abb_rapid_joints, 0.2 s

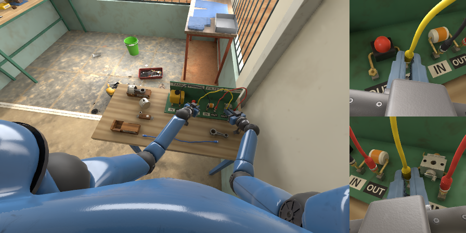R joints 21 11 72 64 -50 -78, 646 -271 57, 82 42 -39, 46 -89 1, 12. L joints -25 16 73 5 -33 -6, 646 -63 63, 74 -40 -54, -48 -88 0, 12. Torso joints 698. Base. Camera 86 13 809, 52 7 -85, 14 -99 0
T_ROB_R: MoveAbsJ [21.2,11.3,72.3,64.4,-49.7,-78.2], vmax, fine, tool0;
T_ROB_R: g_MoveTo 11.8;
T_ROB_L: MoveAbsJ [-25.1,15.8,73.3,5.4,-32.6,-6.4], vmax, fine, tool0;
T_ROB_L: g_MoveTo 11.7;
Set_torso [697.8];
Set_base [0.0,0.0,0.0];

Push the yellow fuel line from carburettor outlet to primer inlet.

T_ROB_R: MoveAbsJ [20.9,12.3,69.3,61.9,-49.7,-77.1], vmax, fine, tool0;
T_ROB_R: g_MoveTo 0.0;
T_ROB_L: MoveAbsJ [-25.0,17.7,68.4,5.0,-34.2,-6.2], vmax, fine, tool0;
T_ROB_L: g_MoveTo 0.0;
Set_torso [695.0];
Set_base [-0.1,0.0,0.0];
